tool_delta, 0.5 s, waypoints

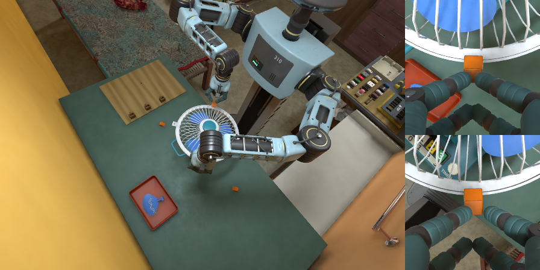R 146 728 549, 0 100 0, -98 0 21, 11, tips 19 -8 131, 19 19 131, -19 8 131, -19 -8 131. L 73 733 221, -4 100 1, 98 4 -21, 2, tips 18 10 129, 19 -9 129, -19 -5 128, -19 5 128. Base. Camera 971, 10 89 43, 99 -11 0

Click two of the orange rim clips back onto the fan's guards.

R500500500500500500489t500528481i500457473m500460466r500540466 L499500502500500500498t500474483i500539468m500534471r500466471 B500500500
